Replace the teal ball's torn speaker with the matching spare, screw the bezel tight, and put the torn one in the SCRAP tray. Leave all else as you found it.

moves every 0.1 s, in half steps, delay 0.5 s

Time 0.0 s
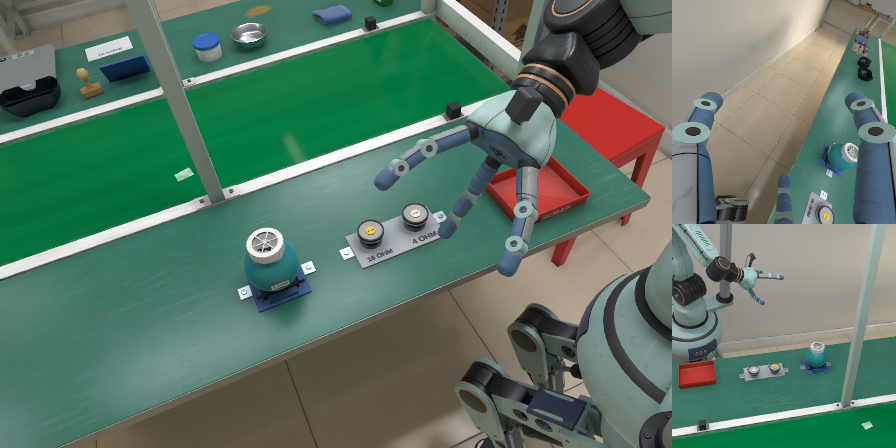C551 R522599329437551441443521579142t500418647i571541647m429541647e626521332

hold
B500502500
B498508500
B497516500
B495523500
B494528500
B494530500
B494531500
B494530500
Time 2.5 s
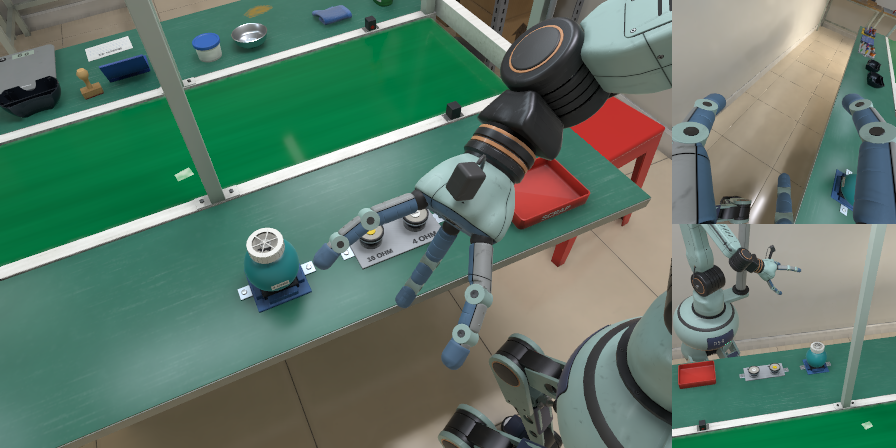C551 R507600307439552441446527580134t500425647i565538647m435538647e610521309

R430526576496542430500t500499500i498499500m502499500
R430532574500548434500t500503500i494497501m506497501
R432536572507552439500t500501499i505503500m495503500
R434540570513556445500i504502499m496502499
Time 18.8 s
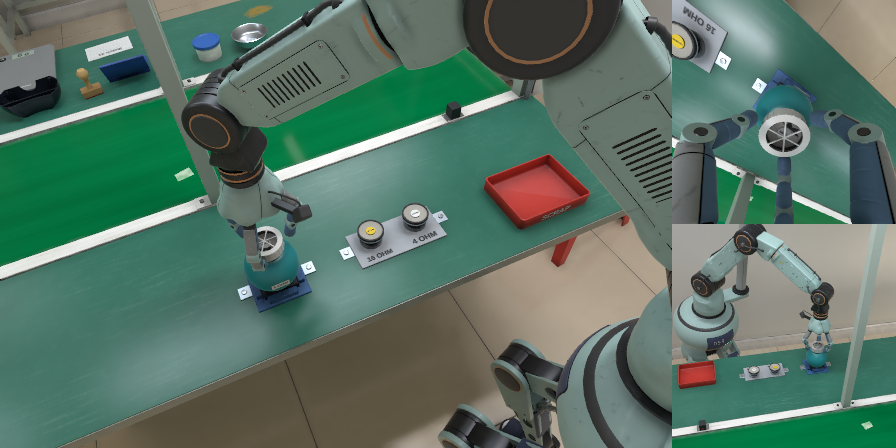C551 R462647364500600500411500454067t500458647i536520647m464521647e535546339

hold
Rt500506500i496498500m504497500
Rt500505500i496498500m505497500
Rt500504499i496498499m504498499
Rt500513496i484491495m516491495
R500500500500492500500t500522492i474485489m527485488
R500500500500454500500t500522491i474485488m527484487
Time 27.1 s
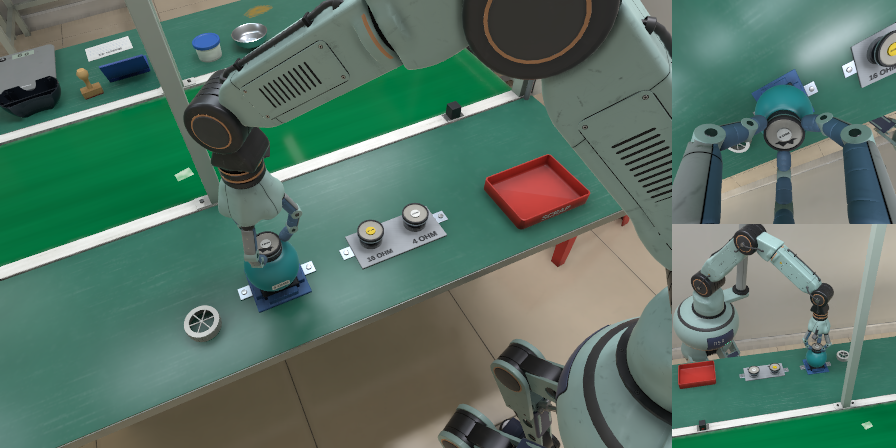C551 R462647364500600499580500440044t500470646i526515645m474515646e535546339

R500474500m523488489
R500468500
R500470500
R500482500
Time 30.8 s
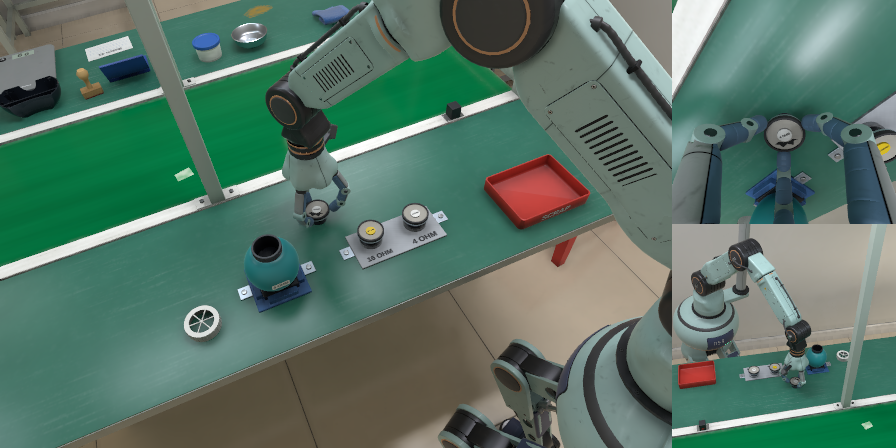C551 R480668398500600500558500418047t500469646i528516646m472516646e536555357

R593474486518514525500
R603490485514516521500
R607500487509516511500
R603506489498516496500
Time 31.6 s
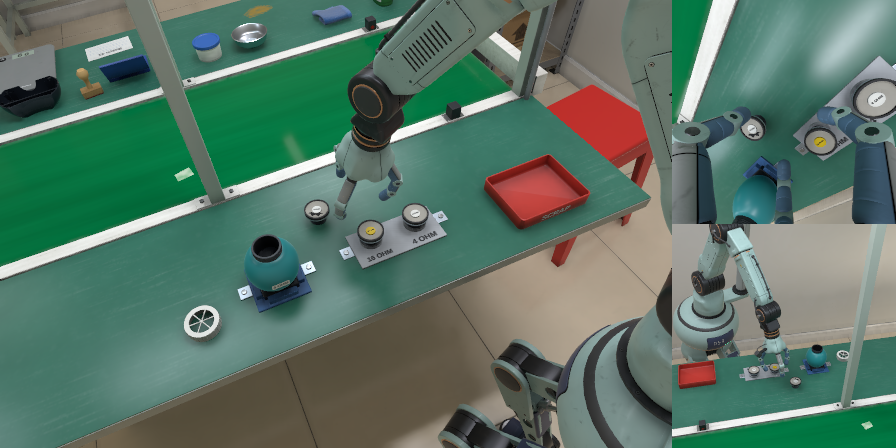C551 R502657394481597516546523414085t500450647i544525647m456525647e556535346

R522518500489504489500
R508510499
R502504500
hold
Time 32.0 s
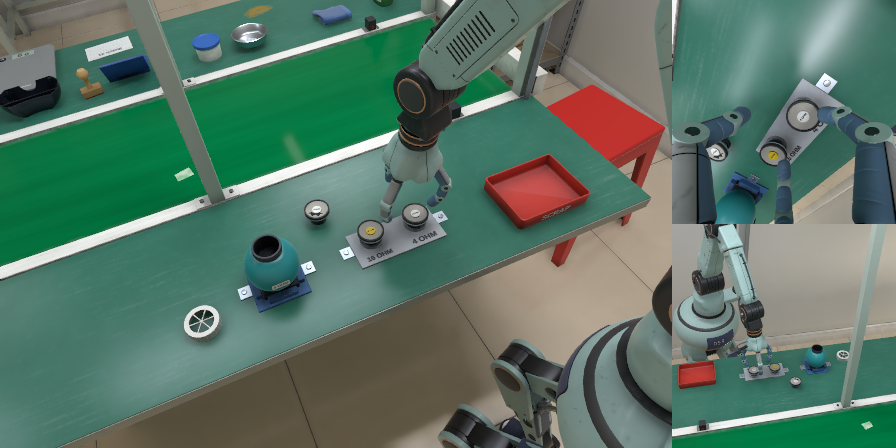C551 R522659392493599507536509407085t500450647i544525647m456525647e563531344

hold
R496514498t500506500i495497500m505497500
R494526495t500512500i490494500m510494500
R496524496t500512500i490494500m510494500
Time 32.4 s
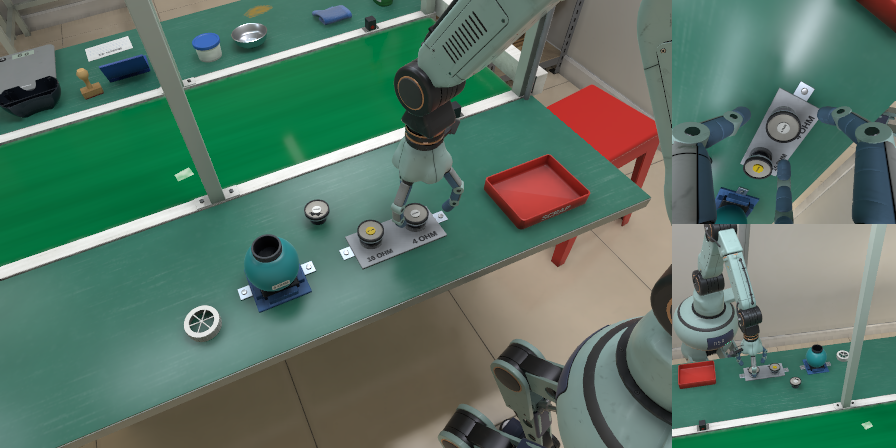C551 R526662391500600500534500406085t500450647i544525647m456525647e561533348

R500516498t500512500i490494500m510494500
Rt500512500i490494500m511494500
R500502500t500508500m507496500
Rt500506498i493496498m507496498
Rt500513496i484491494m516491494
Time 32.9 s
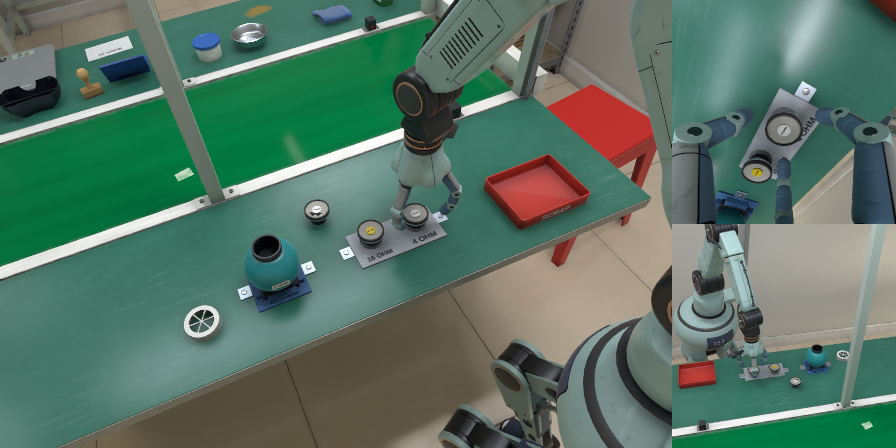C551 R526665391500600500534500406075t500455647i540523647m460523647e560534349

Rt500519493i477487489m524486489
Rt500519493i476487489m524486489
R500496500i477487489
R500490500
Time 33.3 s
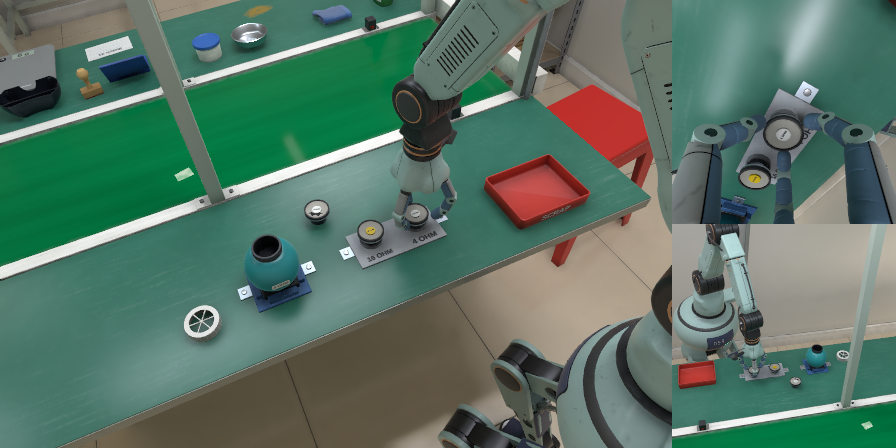C551 R526667390500600500534500406048t500469647i528516647m472516647e559535350

R500484500
R500476500
R494466499502498502500
R485458493504496504500
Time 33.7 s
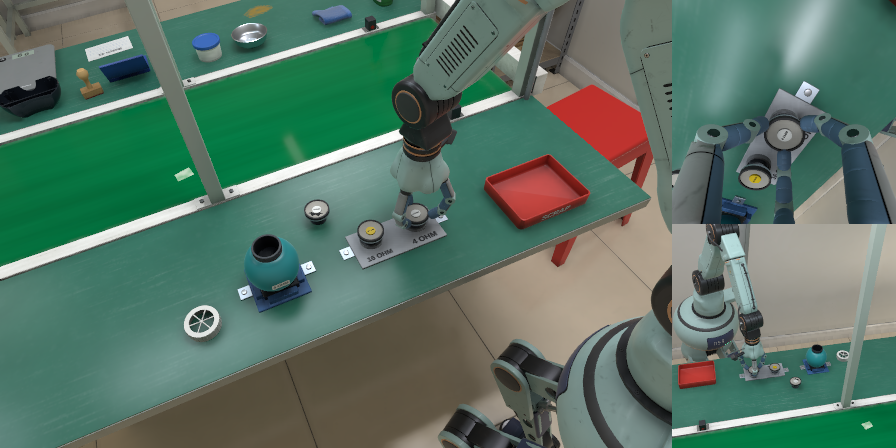C551 R525667390500600500534500406042t500472646i525515646m475515646e559535351

R466452483511494511500
R447450472515488517500
R431452466518482519500
R421458463518478521500
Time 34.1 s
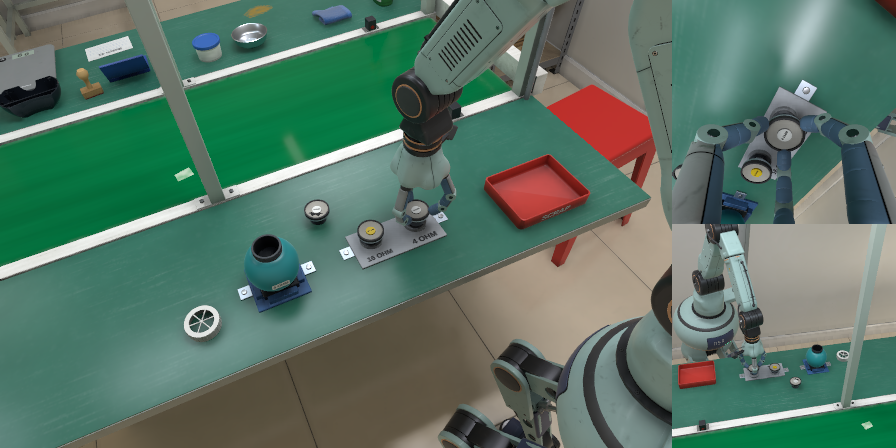C551 R525664390500600500534500406042t500472646i525514646m475515646e560534349

R414462461516476521500
R414464459512476517500
R414468461507476509500
R410470462502474502500
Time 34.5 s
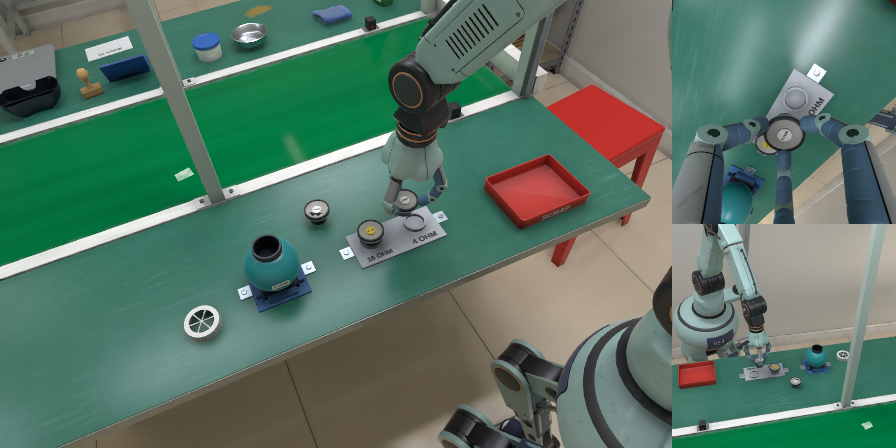C551 R518654387492599508539510408042t500472646i525514646m475515646e565529341

R408472462495474492500
R408474462493476485500
R410478462490476479500
R415484463490478475500
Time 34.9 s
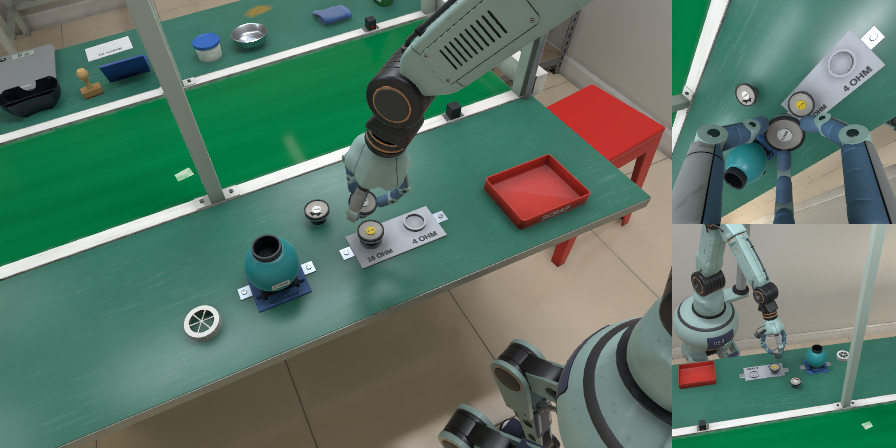C551 R500645379477596517551527419042t500472646i525514646m475515646e567526334

R427494470490482475500
R442504477490486479500
R465512487493492487500
R483516493497496492500
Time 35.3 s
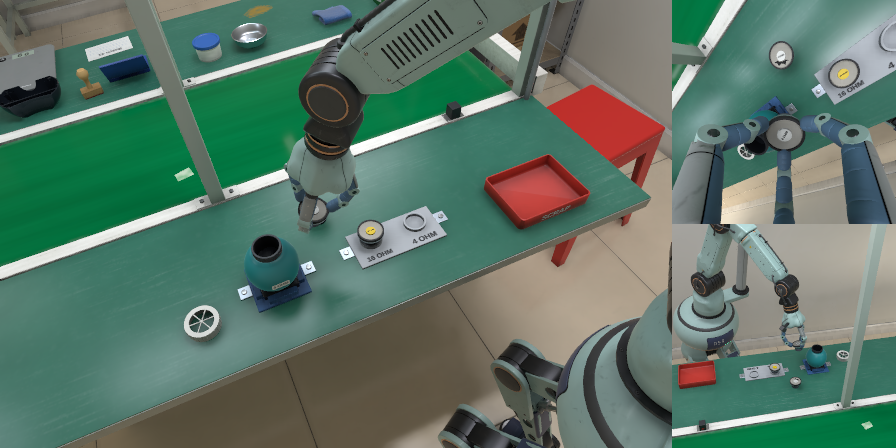C551 R480639371479597511567522429042t500472646i525514646m475515646e559530335

R496512496
hold
hold
hold
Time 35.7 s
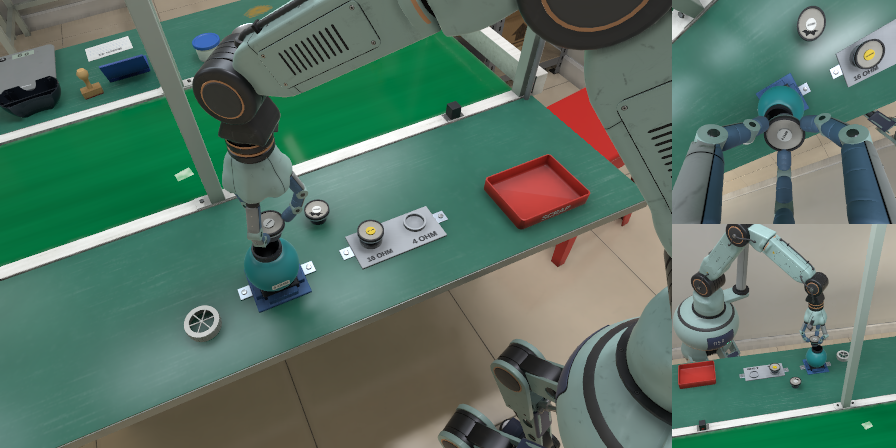C551 R464637365497600502579504439042t500472646i525514646m475515646e541540338

hold
R498508502
R498518502
R498524502
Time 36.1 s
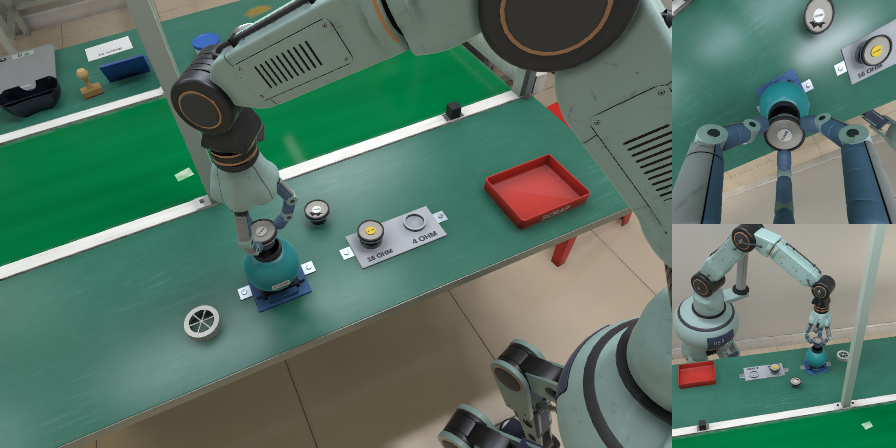C551 R462639363500600500580500440042t500472646i525514646m475515646e538543338

R500526500
R500524500
R500520500
R500516500
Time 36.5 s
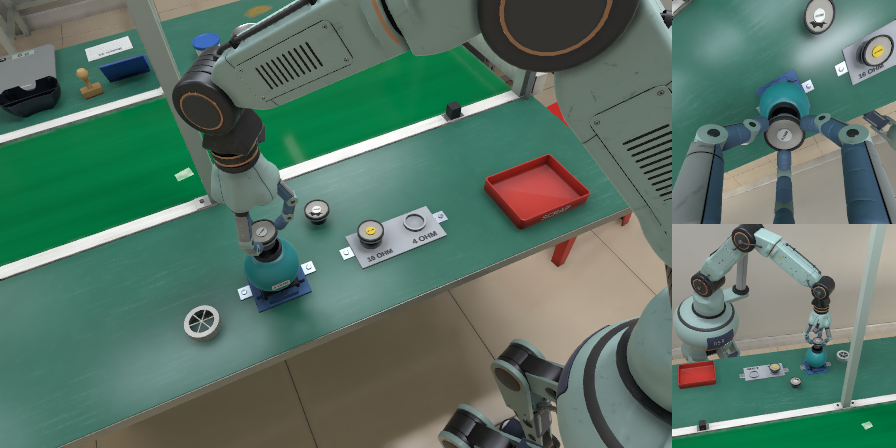C551 R462640364500600500580500440042t500472646i525514646m475515646e537544338

R500512500
hold
hold
Rt500514495i482490493m517489493
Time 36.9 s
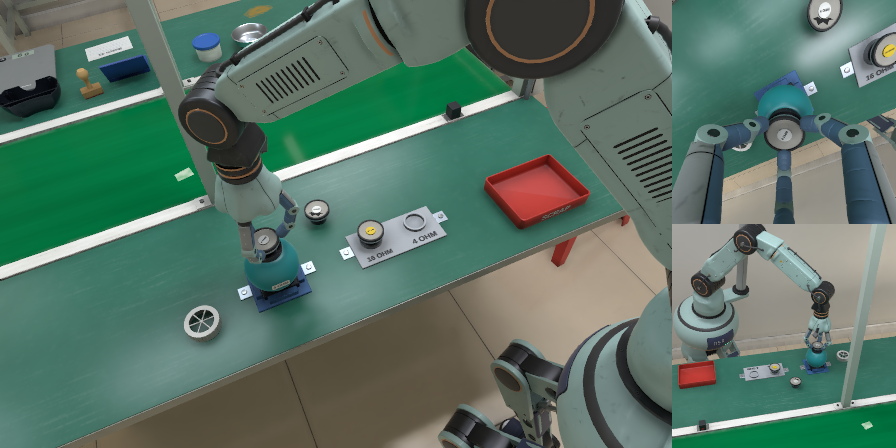C551 R462646364500600500580500440042t500472646i525514646m475515646e536545339

R500500500t500505498i494497498m506496498
Rt500499500i501500500m499500500
R500498500t500497500i503501500m497502500
R500488500t500495500i504502500m496502500
R498474498500500502500t500482500i515509500m485509500
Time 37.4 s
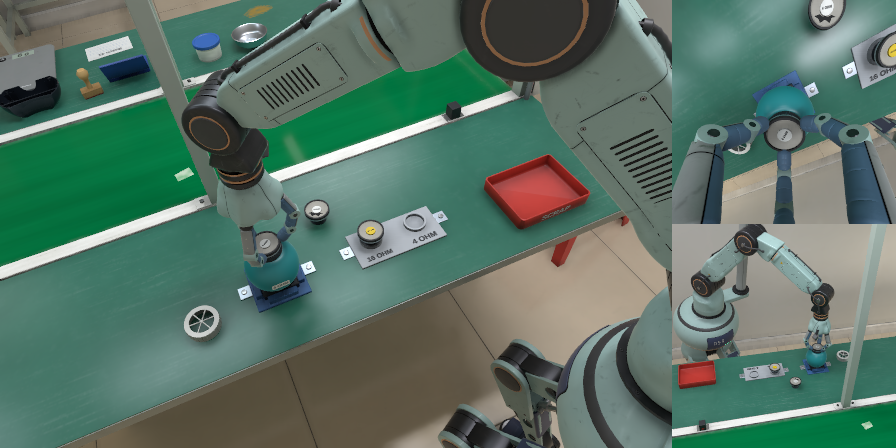C551 R462648364500600500580500440042t500472646i526515646m474515646e535546339

R489460491503498510500t500476500i519512500m481511500
R478450482506498518500t500481500i516510500m484509500
R459454467506498526500m491505500
R440466453509496531500
R431496448509494533500
R433526448507494532500
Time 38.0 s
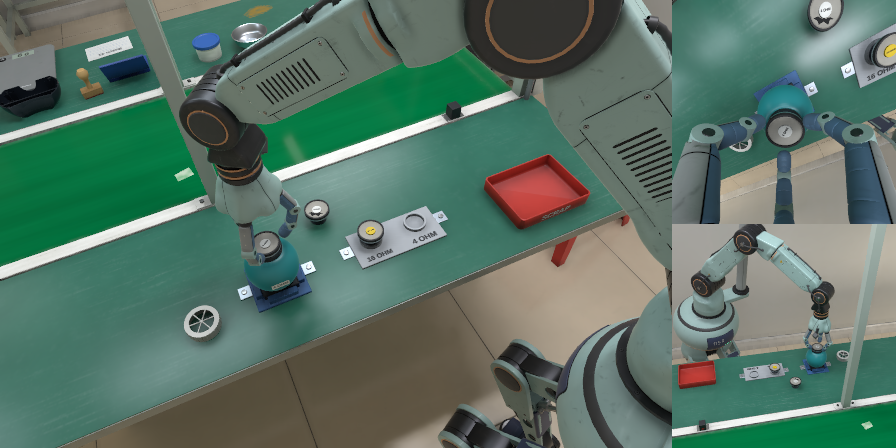C551 R462645364500600500580501440055t500465646i531518646m469518646e536545339

R442556457501494516500
R449578464498494498500
R455590472494496480500
R464586477493496470500
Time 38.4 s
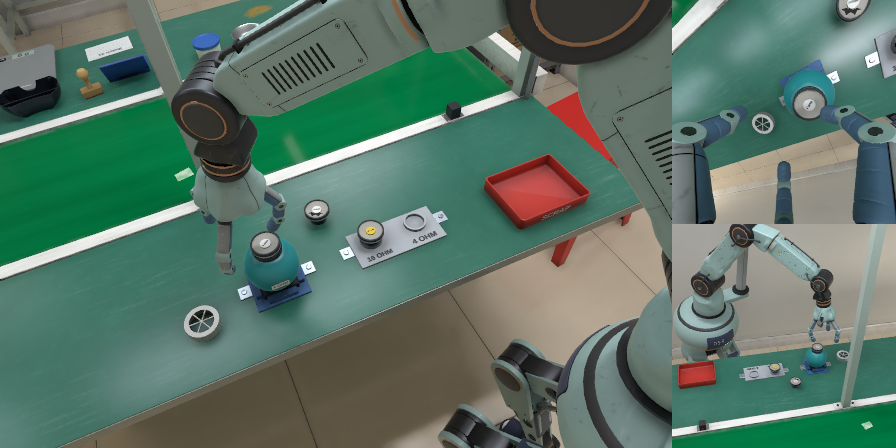C551 R453636357482598506580518442092t500446646i547527646m453527646e541540334

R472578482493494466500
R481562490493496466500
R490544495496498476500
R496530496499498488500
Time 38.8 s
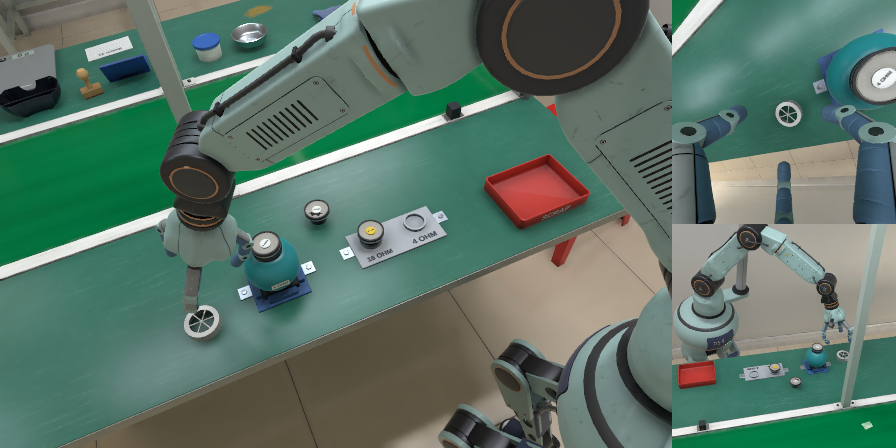C551 R439646348471595507580528446092t500446646i547527646m453527647e532546332

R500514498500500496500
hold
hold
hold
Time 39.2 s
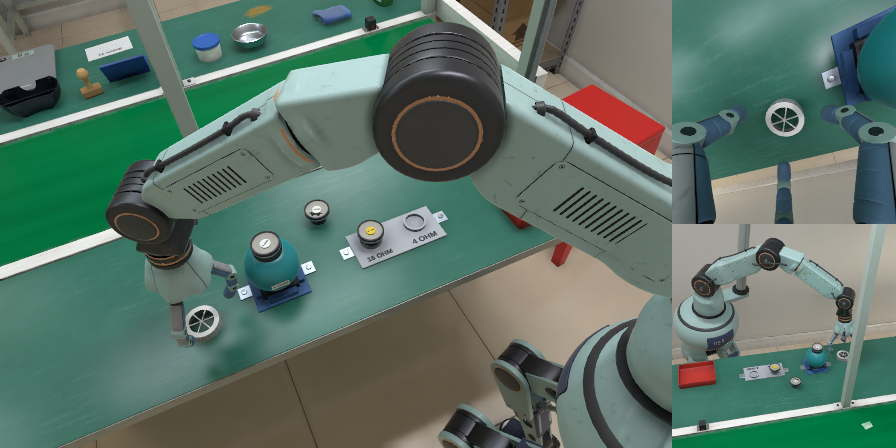C551 R433663344494600501585505448092t500446646i547527646m453527647e515567331

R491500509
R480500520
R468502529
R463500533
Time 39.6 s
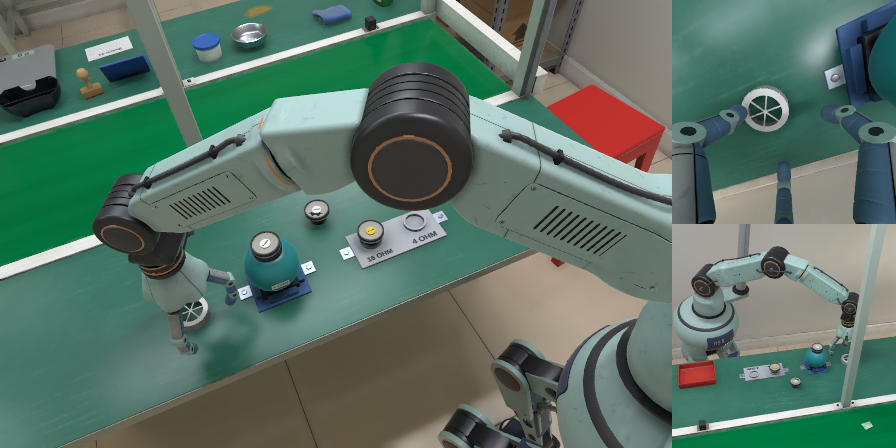C551 R433667344500600500586500448092t500446646i547527646m453527647e512572331

R466500529
R476500522
R487500513
hold
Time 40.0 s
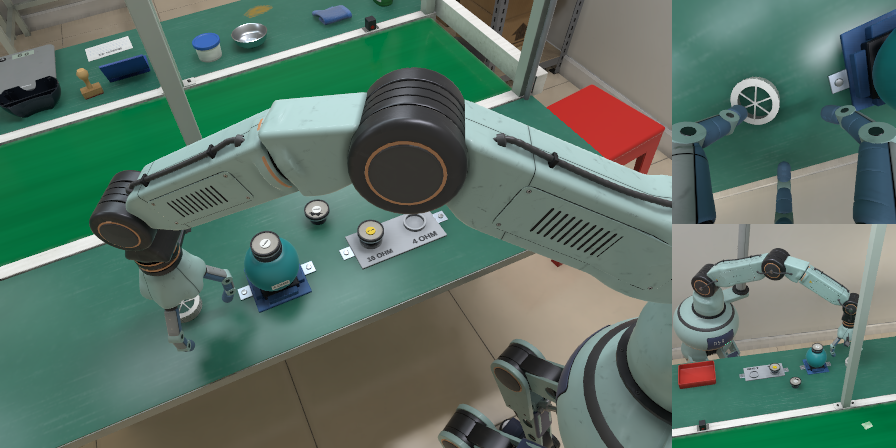C551 R431667346500600500586500448092t500446646i547527646m453527647e511575332

hold
hold
R498518500t500513500i489494500m510494500
R496532502
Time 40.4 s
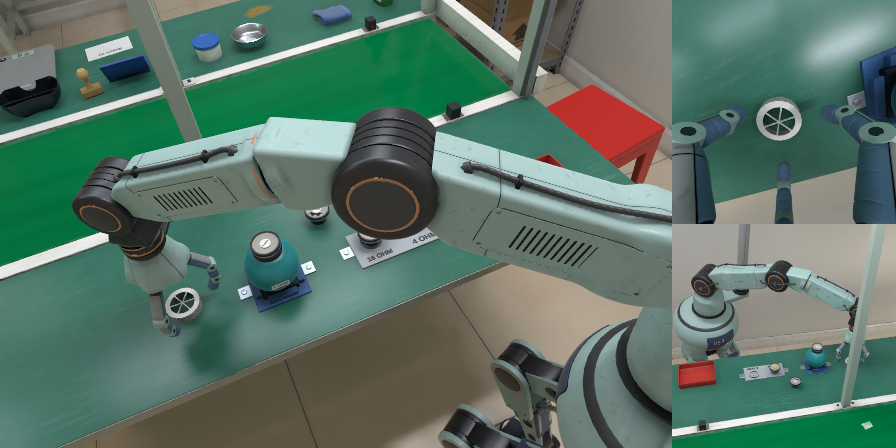C551 R424666352500600500586500448092t500446646i547527646m453527647e507587334

R496530502t500512500i489494500m510494500
R500518502t500511500i490494500m510494500
R500506500t500507500i494496500m507496500
Rt500508499i490494498m511494498
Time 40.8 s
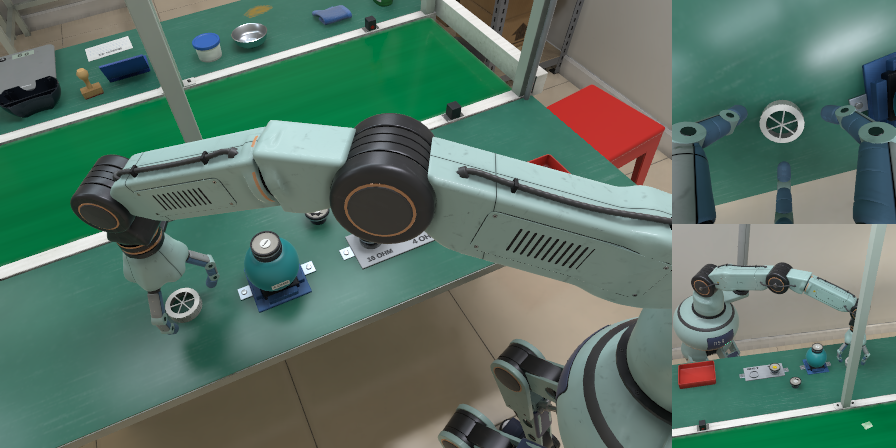C551 R423667352500600500586500448092t500446646i547527646m453527647e507588334

Rt500504500i497498500m504498500
Ri497498499m504498499
Rt500515496i482490494m518489494
R500496500t500526489i468482484m532481483
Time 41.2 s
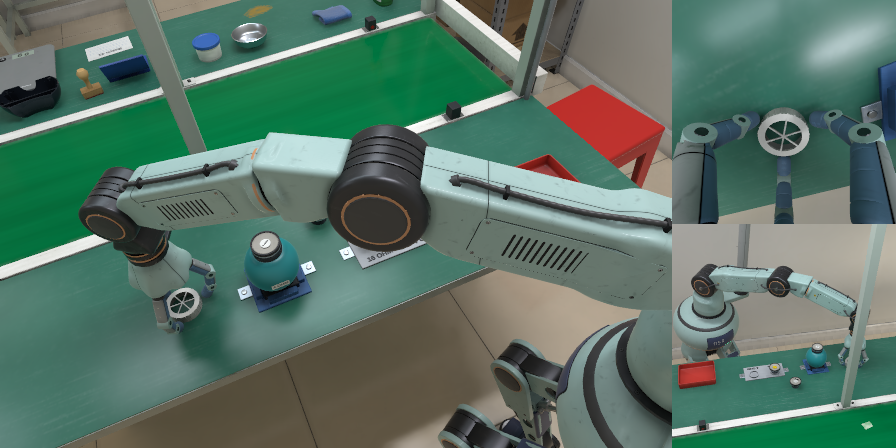C551 R423672353500600500586500448062t500462646i534520646m466520647e506592334

R502486502500500502500t500528487i466480481m534480480
R506474501501500506500t500525490i470482485m531482484
R516460505503500514500t500522491i472484486m528483486
R529446508506500522500t500520492i473484488m527484487
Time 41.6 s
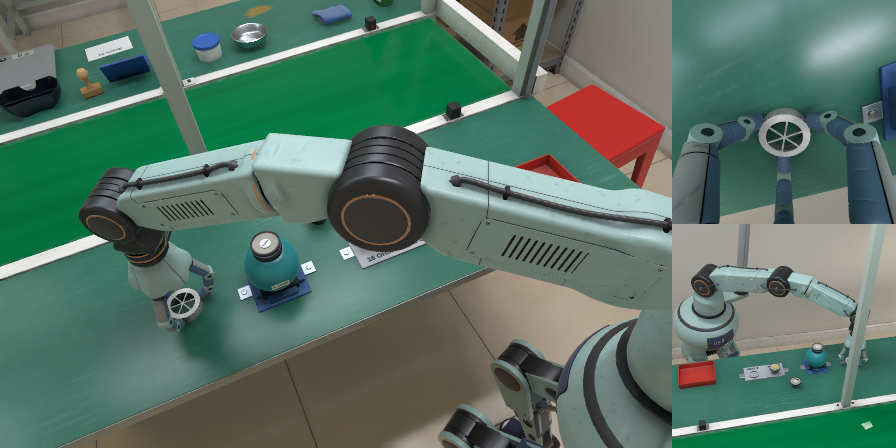C551 R423672353500600500586500448054t500466647i531518646m469518646e506592334

R541432511506500526500i474485488m525484488
R551424514506500526500t500519493i475485489m525485489
R560422515506500520500
R562426517505500512500
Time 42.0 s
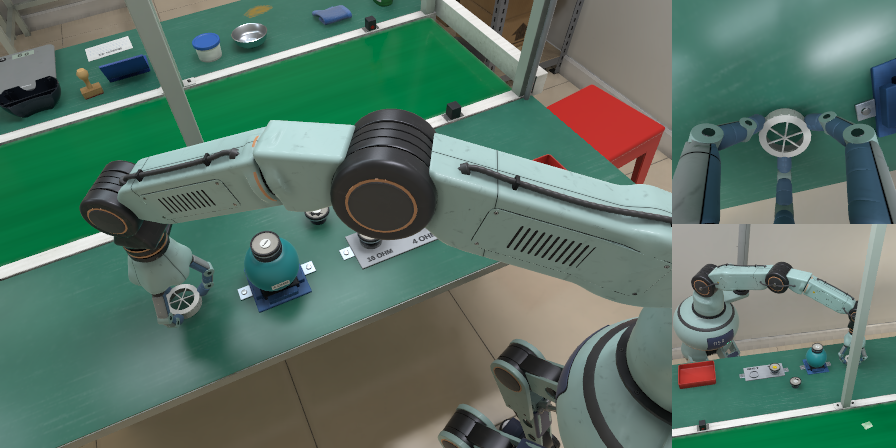C551 R424668353497600501586503448051t500468646i530517646m471517646e507587334

R566432520502500500500
R572442522497500486500i475486489
R574462524494500478500
R574482524494500474500
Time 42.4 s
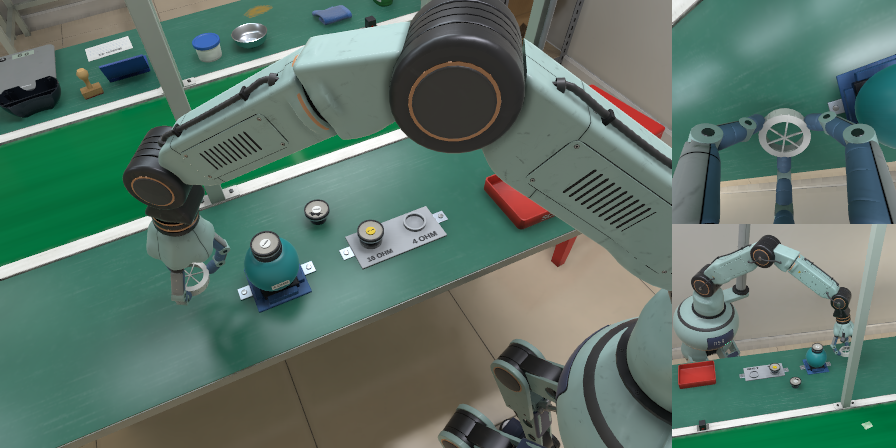C551 R433653356478597506583522449051t500467646i530517646m471517646e521560335

R564500521494500472500
R550512516492500475500
R531518509494500480500
R514518505497500490500
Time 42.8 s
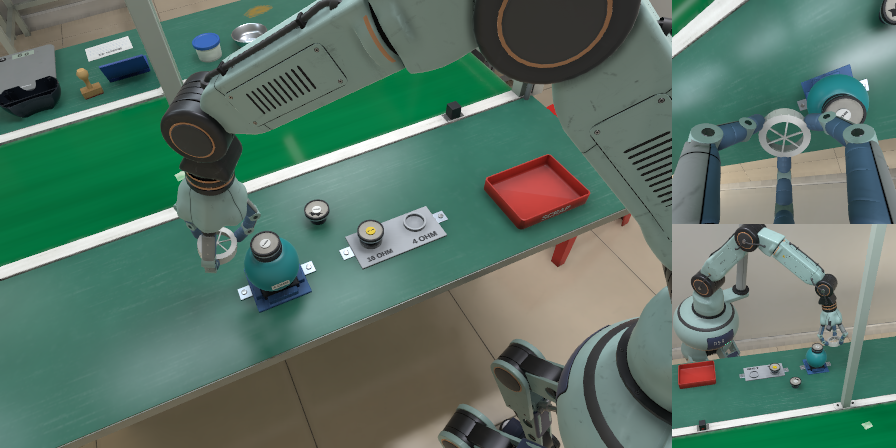C551 R448639360480598506584521449051t500467646i530517646m471517646e536544335

R504512502
R502506500500500498500
R500502500
hold
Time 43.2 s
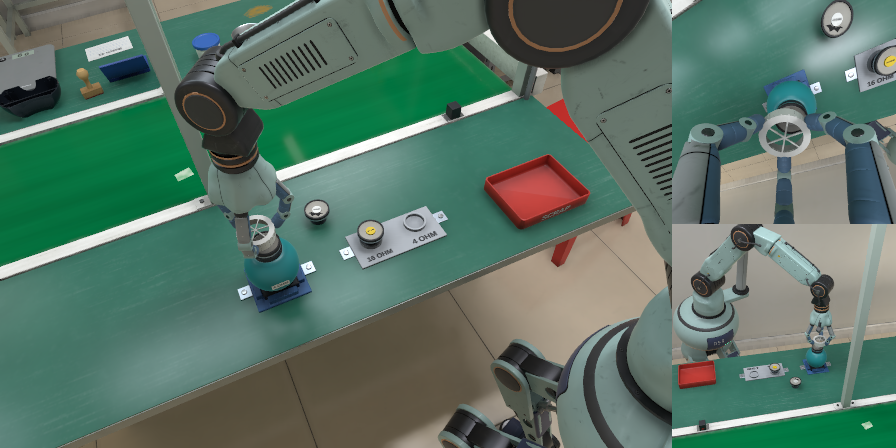C551 R461640363497600501586503448051t500467646i529517646m471517646e539542338

R500502500
R498510500
R498518502
R498518502
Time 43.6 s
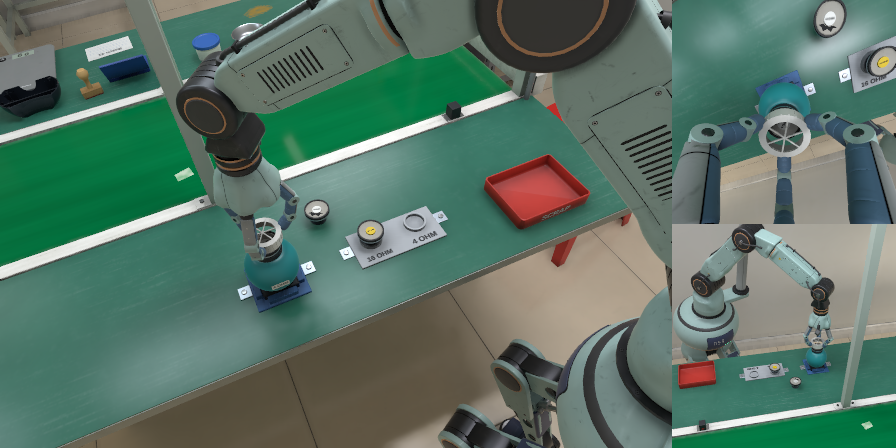C551 R462642364500600500586500448051t500467646i529517646m471517646e537544339

R498516500
R500514498
R500512500
R500506500
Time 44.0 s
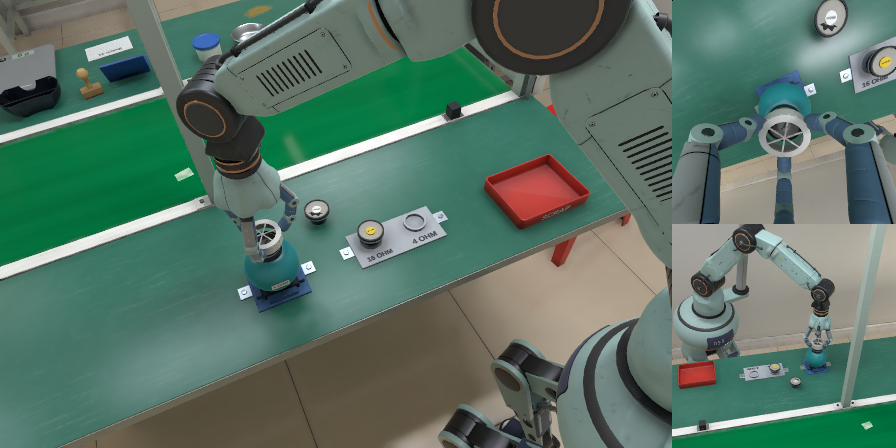C551 R462643364500600500586500448051t500467646i529517646m471517646e537544339

R500502500
hold
hold
R500502500500546500500
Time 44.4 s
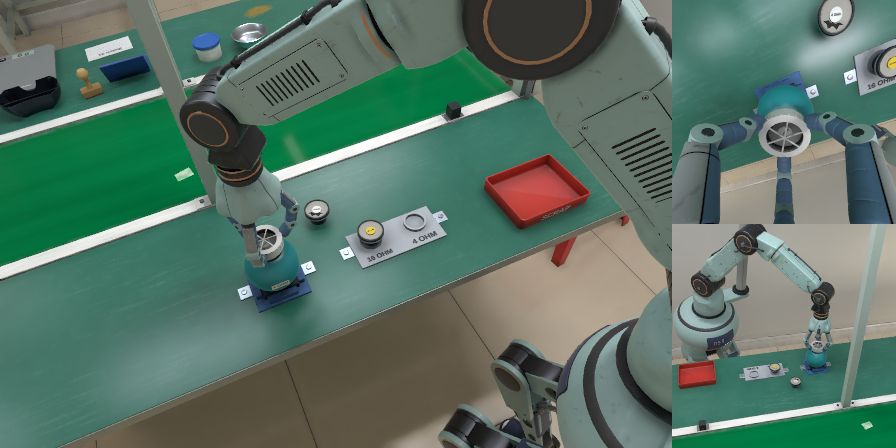C551 R462647364500600500586500448051t500467646i529517646m471517646e535546339

R502502500500592500500
R502502500500610500500
R502502500500610500500
R500502500500610500500
R500502500500610500500
R500502500498610500500
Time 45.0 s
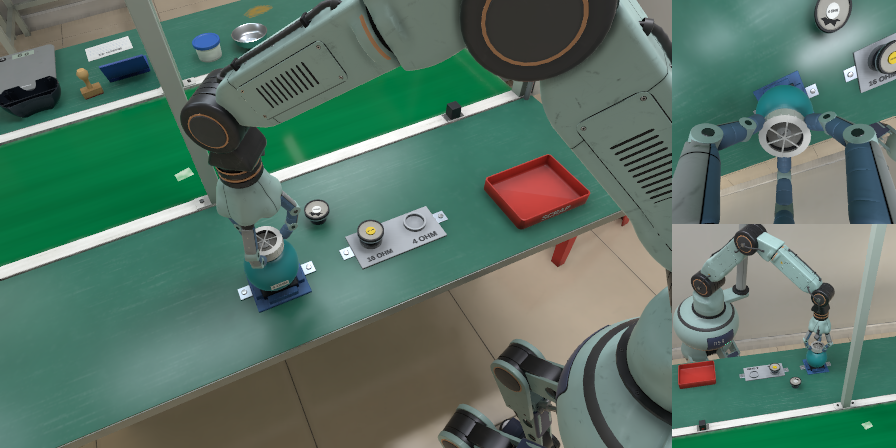C551 R462647364500600500578500438051t500467646i530517646m471517646e535546339

R500502500498610500500
R500502500500610500500
R500502500500610498500
R500502498500610500500
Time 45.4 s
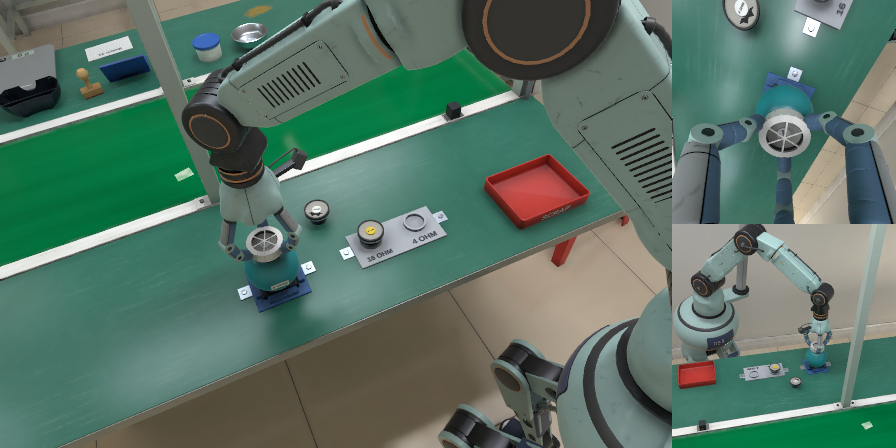C551 R462647364500600500507500400051t500467646i530517646m471517646e535546339

R500502500500610500500
R500502500498610500500
R500502500498610500500
R500502500500612500500
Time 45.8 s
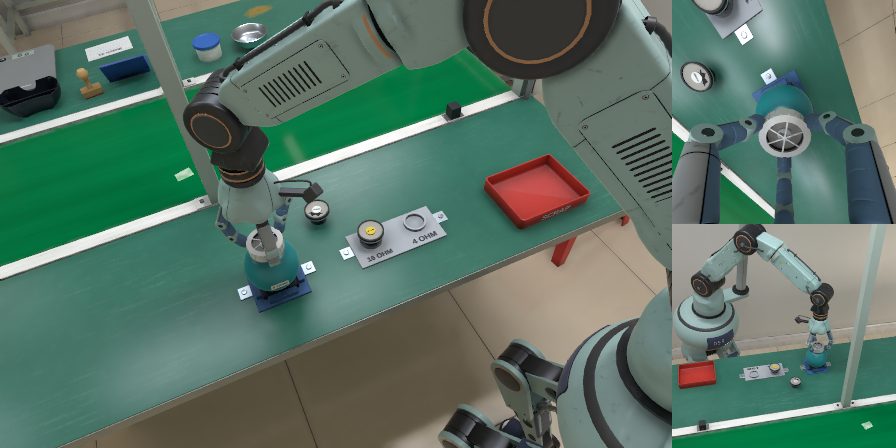C551 R462647364500600500431500427051t500467646i530517646m471517646e535546339

R498502500500610498500
R498502500498608500500
R498502500498610500500
R500502500500612500500
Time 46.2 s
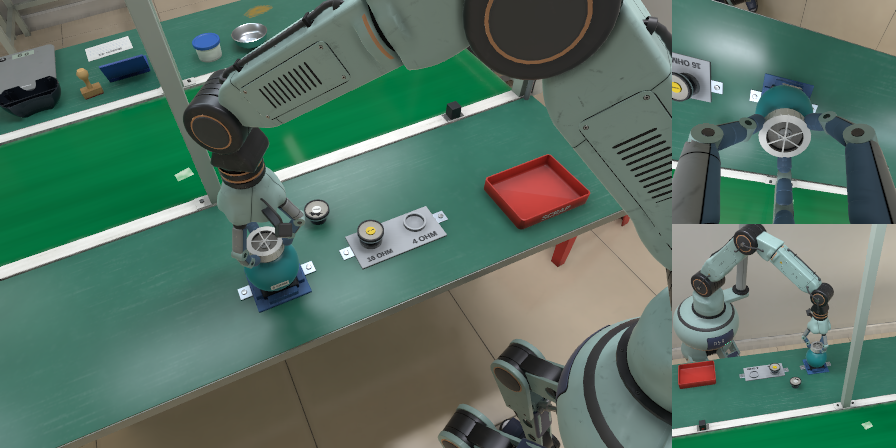C551 R462647364500600500400500501051t500467646i530517646m471517646e535546339

R498502500500610500500
R498502500498610500500
R498502500498610500500
R498502500500612500500
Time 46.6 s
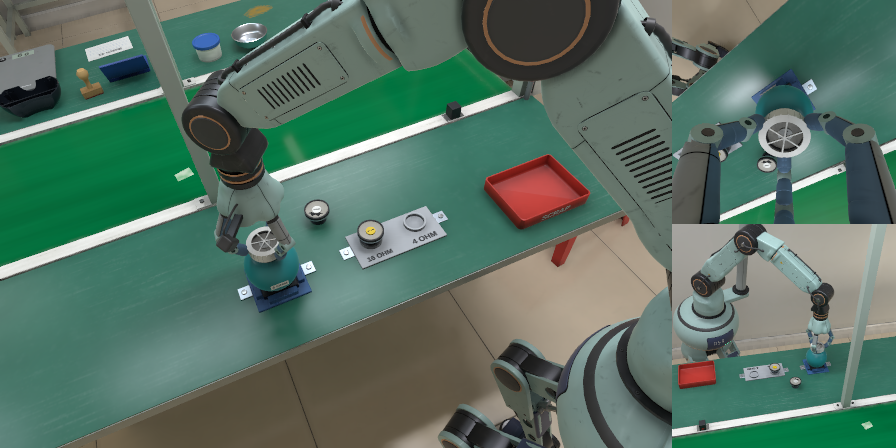C551 R462647364500600500433500574051t500467646i530517646m471517646e535546339

R500502502500612500500
R500502502500610500500
R500502502498610500500
R498502502498610500500
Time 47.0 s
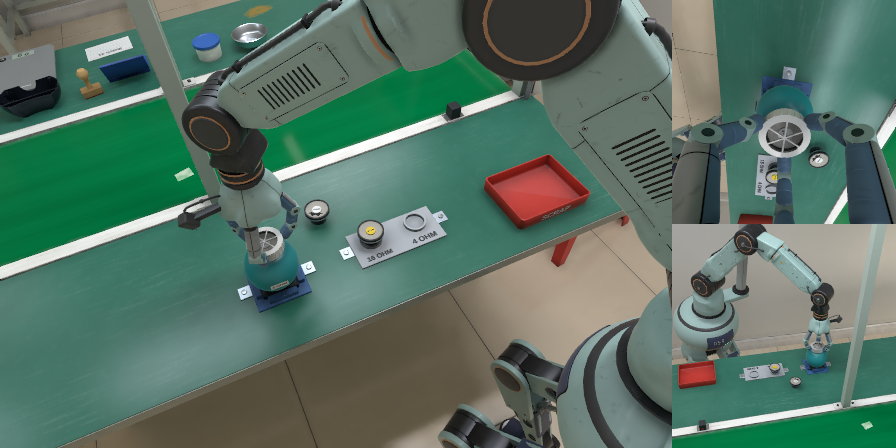C551 R462647363500600500509500600051t500467646i530517646m471517646e535546339

R500502502500604500500
R500502500500564500500
R500502500500522500500
hold
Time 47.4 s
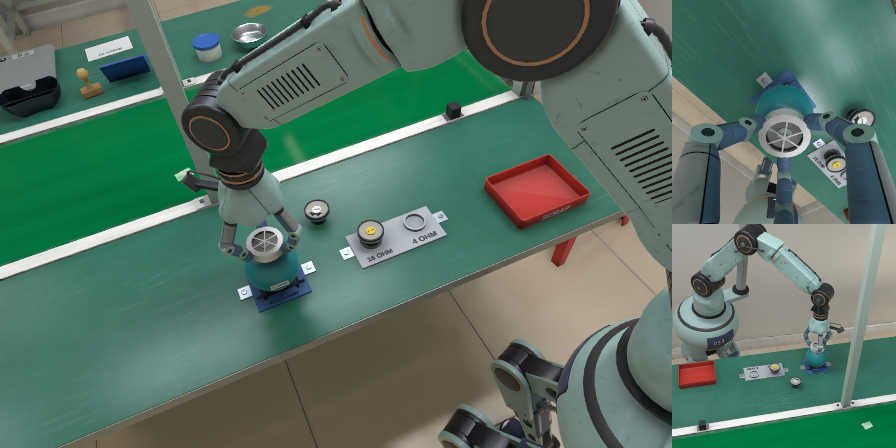C551 R462647364500600500580500560051t500467646i530517646m471517646e535546339

hold
R500500500t500515495i480490493m519488493
R500500500500496500500t500505498i493496498m507496498
R500500500500492500500t500499500i501500500m499500500
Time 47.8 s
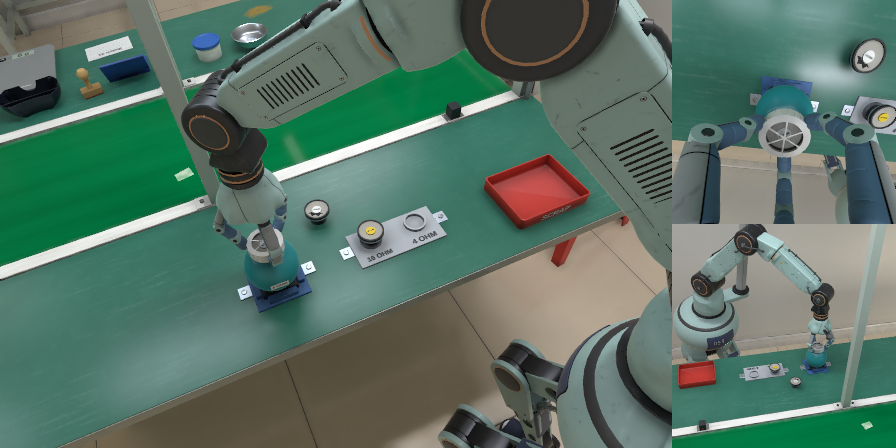C551 R462648364500600500600500495051t500467646i529517646m471517646e535546339

R500500500500484502500t500497500i503501500m498502500
R500500500500450502500t500496500i504502500m496503500
R500500500500412500500t500494500i505503500m496503500
R500500500500394500500t500494500m496502500
R500500500500390502500t500497500m498501500
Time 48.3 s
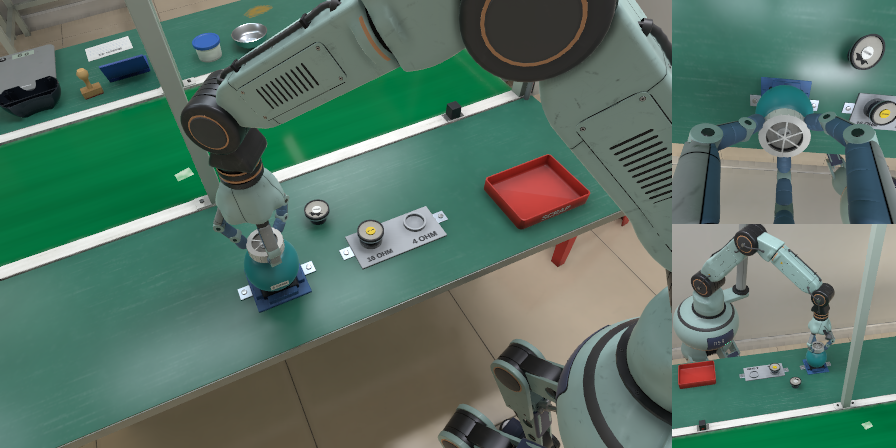C551 R462647364501600500600499495052t500467646i530517646m470517646e535546339

R500500500500390502500
R500500500502390500500t500500501i500500501
R500500500502392500500
R500500500500390500500
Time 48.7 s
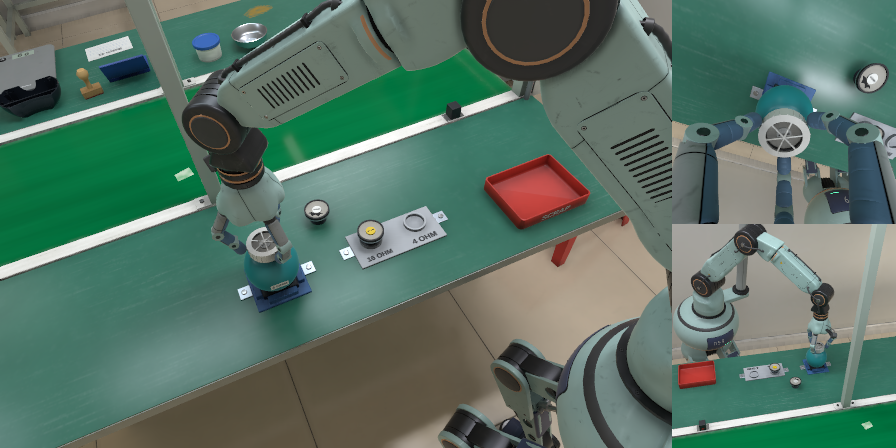C551 R462647364500600500595500531061t500462646i533519646m466520646e535546339

R500500502500392500500
R500500500500392500500
R500500500500390500500
R500500500500392500500
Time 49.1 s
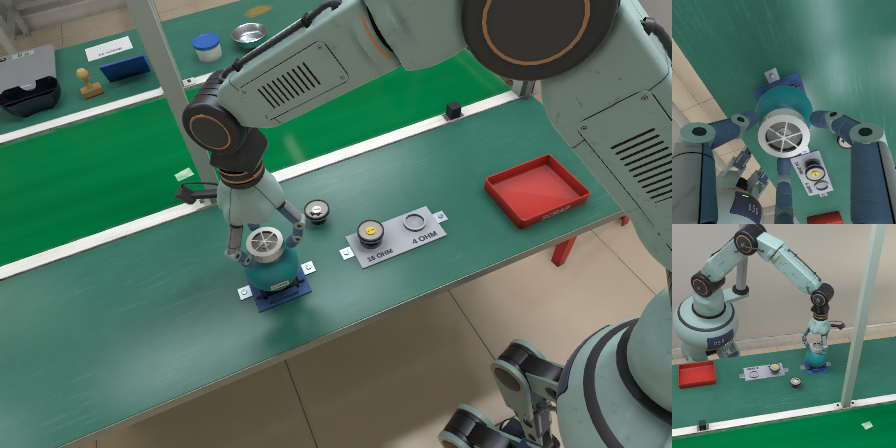C551 R462647364500600500542500591066t500459646i536521646m465520646e535546339

R500500500500392500500
R500500500500390500500
R500500500500390502500
R500500500500392502500
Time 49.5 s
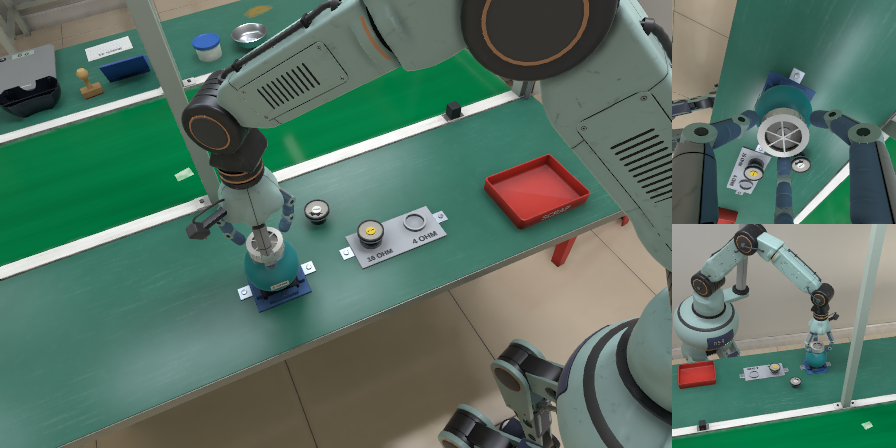C551 R462647364500600500461500592066t500459647i536521647m465520646e535546339

R500498500502392500500
R500500500502392500500
R500500500500392500500
R500500500500390500500
